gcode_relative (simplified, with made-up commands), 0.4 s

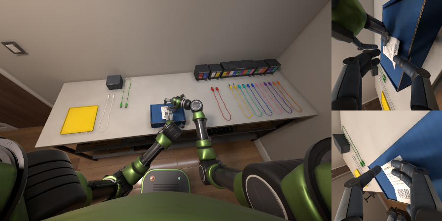R 585 -11 904, 32 56 -76, -36 -67 -64, 22, tips 0 -21 145, 12 17 146, -12 17 146. L 482 -17 921, 90 8 -44, -44 -4 -90, 28, tips 0 23 145, 12 -22 147, -12 -22 147. Base. Head 0 58. Camera 97 0 1620, 53 0 -85, 0 -100 0

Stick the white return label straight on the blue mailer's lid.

T1 G91 G1 X0.0 Y0.0 Z0.0 A0.0 B0.0 C0.0 S48.7
T1 M100 (index) 0.0 2.4 -0.8
T1 M100 (middle) 0.0 2.6 0.1
T2 G91 G1 X-9.0 Y-1.2 Z0.4 A0.0 B0.0 C0.0 S27.8
